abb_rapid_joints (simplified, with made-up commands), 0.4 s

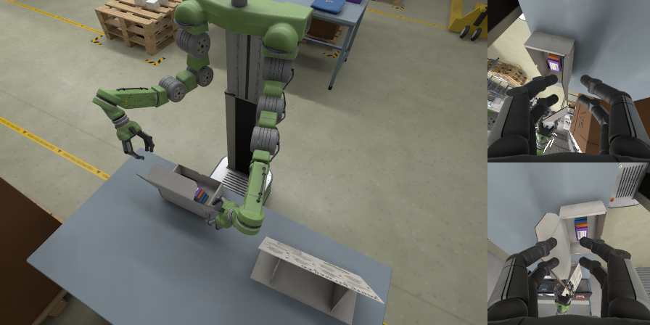R joints 14 -4 84 38 99 -158 -105, 535 -195 1077, 8 44 -89, -99 12 -3, 34, tips 18 -25 147, 18 25 147, -18 25 146, -18 -25 147. L joints 16 48 30 16 100 -150 -118, 615 202 1032, -19 -64 -74, 96 2 -26, 34, tips 19 25 147, 18 -25 147, -18 -25 147, -18 25 147. Torso joints 766. Base. Camera 974 479 1959, -54 -25 -80, -45 89 2
T_ROB_R: MoveAbsJ [14.2,-4.5,84.3,38.3,98.9,-157.9,-105.1], v10, fine, tool0;
T_ROB_R: g_MoveTo 33.8;
T_ROB_R: Set_thumb [18.5,-25.0,147.1];
T_ROB_R: Set_index [18.4,24.7,146.8];
T_ROB_R: Set_middle [-18.4,24.9,146.5];
T_ROB_R: Set_ring [-18.4,-24.7,146.8];
T_ROB_L: MoveAbsJ [15.9,47.5,30.1,15.7,100.1,-150.0,-118.1], v10, fine, tool0;
T_ROB_L: g_MoveTo 34.3;
T_ROB_L: Set_thumb [18.7,25.2,147.1];
T_ROB_L: Set_index [18.4,-25.0,146.7];
T_ROB_L: Set_middle [-18.4,-24.9,146.6];
T_ROB_L: Set_ring [-18.4,24.7,146.7];
Set_torso [766.2];
Set_base [0.0,0.0,0.0];

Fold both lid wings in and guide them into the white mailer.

T_ROB_R: MoveAbsJ [17.2,29.5,53.9,18.2,100.8,-153.3,-111.7], v400, fine, tool0;
T_ROB_R: Set_index [18.4,24.8,146.7];
T_ROB_R: Set_middle [-18.4,24.9,146.4];
T_ROB_L: MoveAbsJ [16.0,47.2,30.7,15.5,100.3,-150.3,-117.9], v10, fine, tool0;
T_ROB_L: Set_index [18.4,-25.2,147.0];
T_ROB_L: Set_middle [-18.4,-24.7,147.0];
T_ROB_L: Set_ring [-18.4,25.0,146.8];
Set_base [0.1,0.0,0.0];
